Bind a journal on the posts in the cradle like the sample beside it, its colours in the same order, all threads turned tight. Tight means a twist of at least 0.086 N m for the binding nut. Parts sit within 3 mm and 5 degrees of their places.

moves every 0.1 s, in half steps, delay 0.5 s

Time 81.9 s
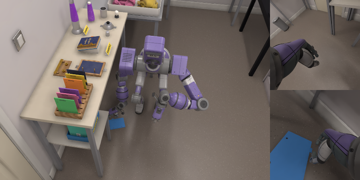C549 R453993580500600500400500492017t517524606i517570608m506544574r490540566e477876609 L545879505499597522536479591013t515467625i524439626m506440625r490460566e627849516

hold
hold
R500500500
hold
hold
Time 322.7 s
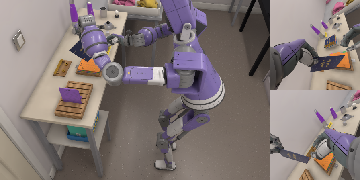C549 R455729537411528463463505593022t514529624i521565625m504565625r488566621e549741587 L430709523481598501538509408000t514460624i524447625m507447625r490457556e480692440

R499498498
hold
R500500500
R498500501
R490502497501500502500
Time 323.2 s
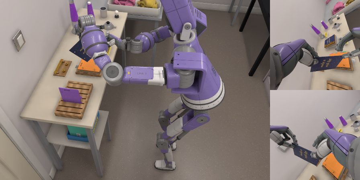C549 R451724531408520466463487592022t514529624i521565625m504565625r488566621e544743582 L430709523481598501538509408000t514460624i524447625m507447625r490457556e480692440

R483504493503500503500
R473506490503502503500
R466508486504502505500t501503500i500498500m500497500r500498500
R468508488503502503500t501505500i500496500m500495500r500495500
R478506491503502503500i500496500m500495500
R488502496t500504500i500496500m500495500r500495500
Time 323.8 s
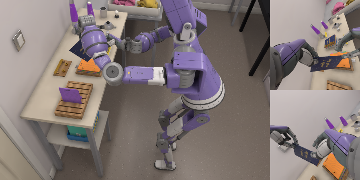C549 R450724530408520466463487592022t514529624i521565625m504565625r488566621e543743580 L430709523480598501538509408000t514460624i524447625m507447625r490457556e480692440

Rt500504500i500496500m500495500r500495500 Lt501487495
Rt500504500i500496500m500495500r500495500
Rt500504500i500495500m500495500r500495500
Rt500504500i500495500m500495500r500495500
Rt500504500i500495500m500495500r500495500
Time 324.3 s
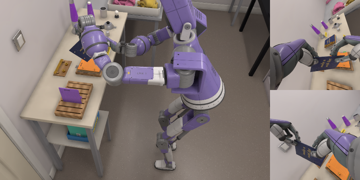C549 R443726528407518468465482592012t515533624i521561625m504560625r488561621e539745576 L430709523481598501538509408000t514460624i524447625m507447625r490457556e480692440

Rt500504500i500497500
Rt500505498i500497499m500499499r500495500
Rt501510496i500495497m500498498
Rt501514494i499492496m501497497
Rr501498499
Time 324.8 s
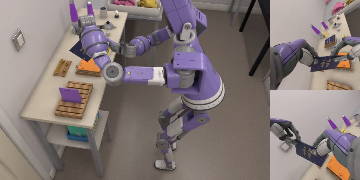C549 R443725528407518468465483592001t515538625i521555626m504553626r487554622e539745576 L430709523481598501538509408000t515460624i524447625m507447625r490457556e480692440

Ri499492497m500496498r501497499
Lt501491497i499504498m499505497
Rr500498499 Lt500497499i500501499m500502499
Lt500501500i500499500m500499500
Lt500501500i500499500m500499500
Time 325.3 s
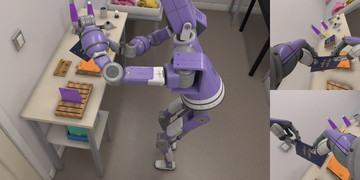C549 R443725528407518468465483592000t516540624i521554625m504552625r487549622e539745576 L430709523481598501538509408000t515460624i524447625m507447625r490457556e480692440

Lt500502500i500498500m500498500
Lt500502500i500498500m500498500
Lt500505500i500494500m500495500r500501502
Lt500504500r500501505
Lr500503506
Lr500502506
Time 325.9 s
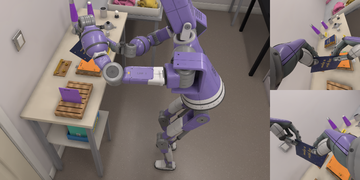C549 R443725528407518468465483592000t516540624i521554625m503551625r487548622e539745576 L430709523481598501538509408002t515462624i524445625m506445625r490457556e480692440

L500498500t500501500m500499500r500501505
L502488499
L506476498r500500502
R499504504495500498500 L511470488502500499500
R499510511489498493500e504494511 L514474474506500500500
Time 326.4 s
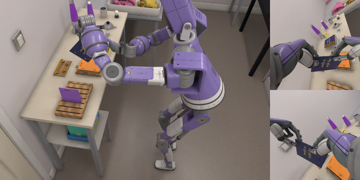C549 R443726528407518468465483592000t516540624i521554625m503551625r488548621e539745576 L430709523481598501538509408012t515466624i524439625m506440625r490460561e480692440

R498518520481496488500e509490520 L517502450513502500500
R496524527475496483500 L520530430516502499500
R496528531472494480500 L521552414518502498500
R496530531470494481500 L522560410521502499500
R496532533469494479500t500513495i500491497m501497499 L521564408521502499500
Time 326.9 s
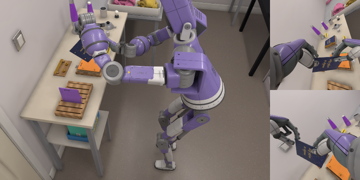C549 R443726528407518468465485592000t516540624i521554625m503551625r487548622e540745577 L431704521481598502538510408013t515467624i524439625m507439625r490460566e480690437

R495532535469494479500 L523564407520502497500e562558390
R495530535469494479500 L521564408520502497500e571546398
R497532535469494479500e523494518 L521566408521502499500
R496532533469492479500 L522564410521502499500
R496534533469492479500 L520558417518500498500
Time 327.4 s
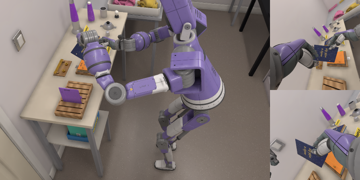C549 R442733535412524458460514591000t516540624i521554625m503551625r488548621e544742583 L437714502480596519537525410013t515467624i524439625m507439625r490460566e488708410

R495528534469494479500 L513540439515500499500
R495534534467494478500 L509532459508500499500
R495534527468494479500 L504516482504502499500
R494534521469494479500
R493534517469494479500 L499500498500500500500
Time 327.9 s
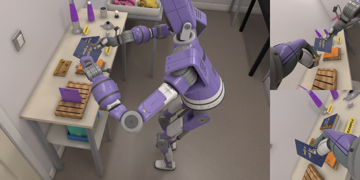C549 R441742544421526444461548578000t516540624i521554625m504551625r488548621e550739589 L443731477481591538536542417013t515467624i524439625m507439625r490460566e508718386

R493532515469494479500 L500500500
R492534513469492479500
R494534513469492479500
R494536513469494479500
R493534511472494480500
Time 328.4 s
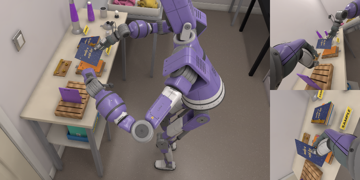C549 R440750550429524434468573561000t516540624i521554625m504551625r488548621e551734593 L445736471482589542535546418013t515467624i524439625m507439625r490460566e513719382

R494536508478496484500
R498536505483496489500
R499530503
R499520503497500499500
R500510500
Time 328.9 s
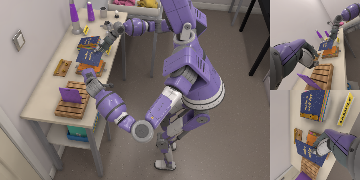C549 R438759553437517424481591536000t516540624i521554625m504551625r488548622e547734592 L445736471482589542536546418013t515467624i524439625m507439625r490460566e513719382

hold
hold
hold
R500502500506500498500
R501504497514500497500e496488508
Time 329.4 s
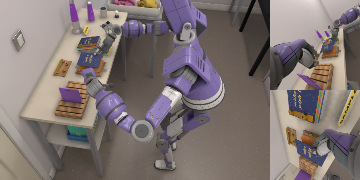C549 R437766555440513421487596526000t516540624i521554625m504551625r488548622e545736589 L445736471482589542536546418013t515467624i524439625m507439625r490460566e513719382

R501502496518500498500
R499502496516500499500
R499506498514500497500
R499506498512500498500
R501508496512500498500
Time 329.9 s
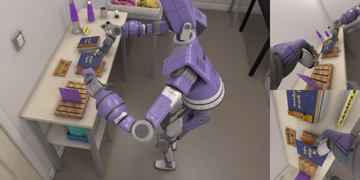C549 R438767554440517422488594531000t516540624i521554625m504551625r488548622e545735590 L445736471482589542536546418013t515467624i524439625m507439625r490460566e513719382

R501508496512500498500
R499504498
hold
Rt500512496i499491496m500498499r500498499
hold
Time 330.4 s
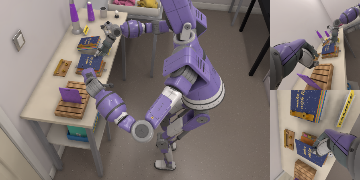C549 R438769554440528425489590543000t516540624i521554625m504551625r488548622e544733590 L445736471482589542536546418013t515467624i524439625m507439625r490460566e513719382

hold
hold
R500502500
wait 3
R501500497509504495500t500507498i500495499m500499500
R501498496516508490500t501500500i500499500m500499500r500499500
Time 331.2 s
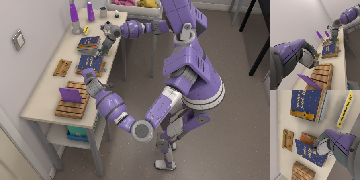C549 R437770553440531426490589545000t516540624i521554625m504551625r487548621e543733590 L445736471482589542536546418013t515467624i524439625m507439625r490460566e513719382

R498496494519508487500t500499500i500501500m500501500r500501500
R499496496519508487500t500498500i500501500m500502500r500502500
R503498501513506494500t499498500i500502500m500503500r500503500
R506498506506502498500t499497500i500503500m500503500r500503500
R512500515503500497500t499496500i500505500m500507500r500508500
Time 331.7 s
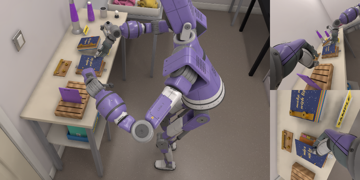C549 R438770553439537429494586550000t516539624i521555626m504551625r487548621e542733590 L445736471482589542536546418013t515467624i524439625m507439625r490460566e513719382

R516498522503502497500r501508500
R522498526503502497500m500505500r500509500
R524494526504502499500t500499500
R527480524504500499500
R530464519504500499500t500498500i500501500m500502500r500502500
